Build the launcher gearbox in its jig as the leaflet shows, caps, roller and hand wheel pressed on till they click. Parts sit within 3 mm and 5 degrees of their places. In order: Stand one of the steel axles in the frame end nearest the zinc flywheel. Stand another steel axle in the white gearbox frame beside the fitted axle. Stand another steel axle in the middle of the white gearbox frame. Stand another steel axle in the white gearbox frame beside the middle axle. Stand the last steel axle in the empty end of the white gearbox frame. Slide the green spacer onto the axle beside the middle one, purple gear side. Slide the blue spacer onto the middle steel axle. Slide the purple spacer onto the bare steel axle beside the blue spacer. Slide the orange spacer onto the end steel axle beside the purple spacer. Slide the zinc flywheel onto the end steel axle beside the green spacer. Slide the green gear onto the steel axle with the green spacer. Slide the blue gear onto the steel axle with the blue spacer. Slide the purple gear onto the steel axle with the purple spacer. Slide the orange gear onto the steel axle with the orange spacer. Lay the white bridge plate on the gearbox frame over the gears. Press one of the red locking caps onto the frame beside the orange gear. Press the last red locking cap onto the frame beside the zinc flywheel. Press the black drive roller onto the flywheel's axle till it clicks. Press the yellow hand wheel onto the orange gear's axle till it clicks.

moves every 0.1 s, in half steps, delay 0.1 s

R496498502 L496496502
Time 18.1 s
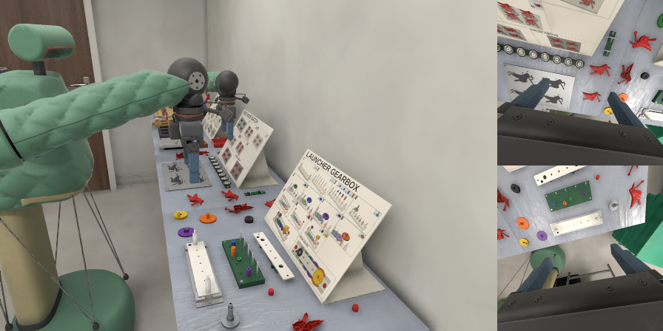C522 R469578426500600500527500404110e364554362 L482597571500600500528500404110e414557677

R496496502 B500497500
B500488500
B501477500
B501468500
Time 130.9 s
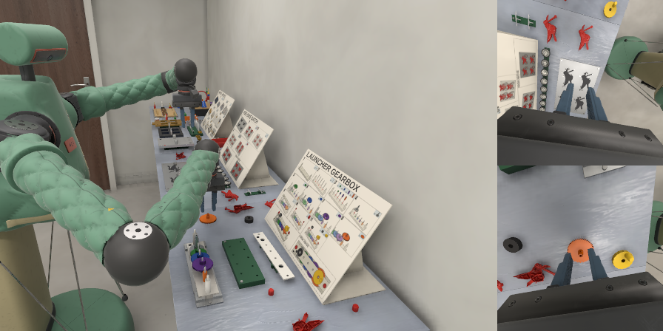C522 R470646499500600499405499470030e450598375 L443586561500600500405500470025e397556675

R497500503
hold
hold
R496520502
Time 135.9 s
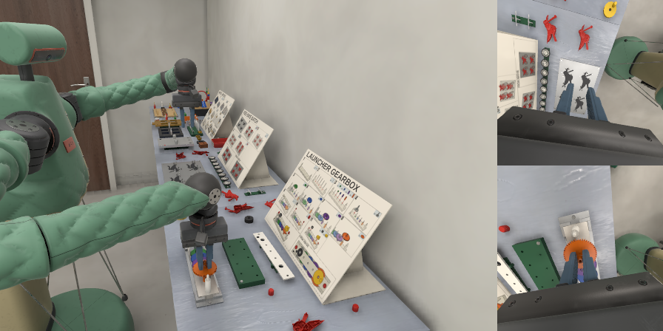C522 R477641417500600500405500470011e388575328 L443586561500600500405500470025e396556676

hold
hold
R496498502500500500513
hold
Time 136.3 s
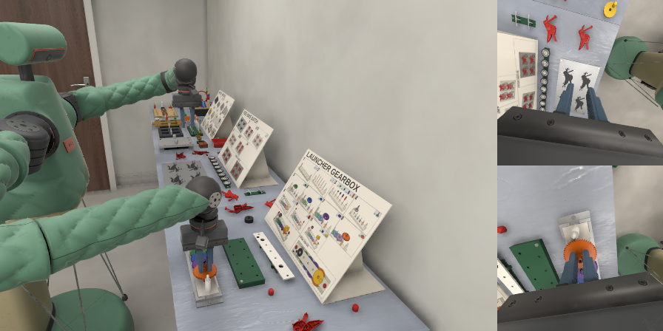C522 R477643417500600500405500470011e388575328 L443586561500600500405500470025e396556676

hold
R498496501
R498494501
R498486501
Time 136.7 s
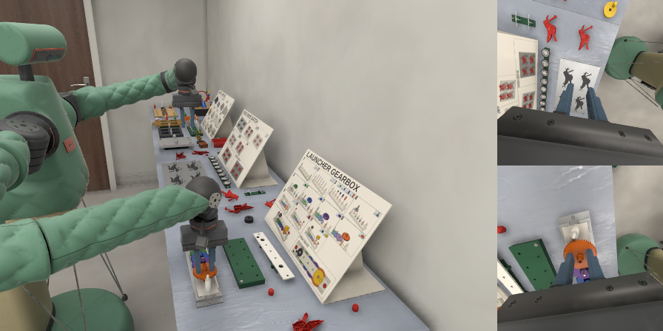C522 R477643417500600500405500470024e388575328 L443586561500600500405500470025e396556676

R499474503500500500523
R514458511500498500500
R534450526
R562462544500498500500
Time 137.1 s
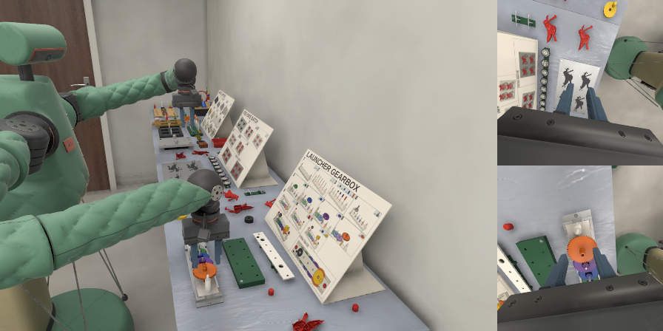C522 R479637418500600500405500469047e389575328 L443586561500600500405500470025e396556676

R582482559500498500500e609530547
R594502567
R594510567499496498500
R589522565
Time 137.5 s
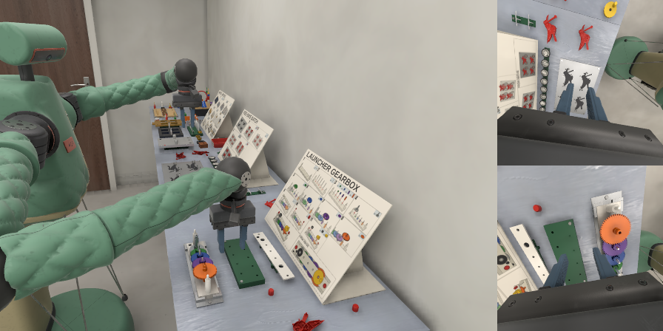C522 R497635430500600500405500468047e407580337 L443586561500600500405500470025e396556676

R588528563
R588534563500498500500
R585538560499496498500
R566536547
